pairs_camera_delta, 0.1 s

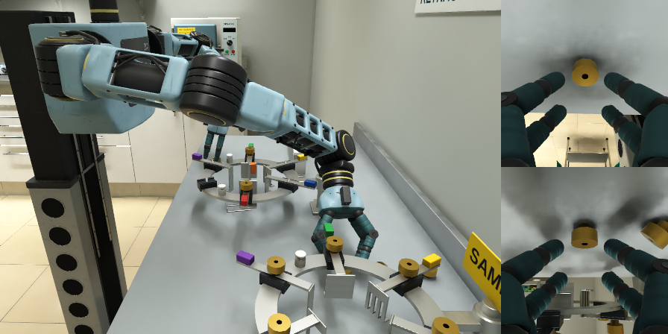R 177 168 648, 1 93 -36, 100 -1 1, 36, tips 19 -26 131, 19 26 131, -19 26 131, -19 -26 131. L -127 -46 1171, -24 89 39, -2 39 -92, 35, tips 18 26 131, 19 -26 131, -19 -26 131, -19 26 131. Base. Camera 452, 0 -92 -39

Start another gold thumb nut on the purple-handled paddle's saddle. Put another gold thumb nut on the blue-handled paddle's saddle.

R: position x=+1 y=+12 z=-4 rotation rx=+0.0 ry=-0.1 rz=-0.1 grip=-6 thumb thumb_x=+0 thumb_y=+5 thumb_z=+0 index index_x=+0 index_y=-5 index_z=+0 middle middle_x=+0 middle_y=-5 middle_z=+0 ring ring_x=+0 ring_y=+6 ring_z=+0 | L: position x=-3 y=+12 z=+5 rotation rx=+0.0 ry=+0.0 rz=-0.1 grip=-8 thumb thumb_x=+0 thumb_y=-7 thumb_z=-1 index index_x=+0 index_y=+6 index_z=+0 middle middle_x=+0 middle_y=+5 middle_z=+0 ring ring_x=+0 ring_y=-5 ring_z=+0 | base forward=+0 left=+0 turn_left=+0.0
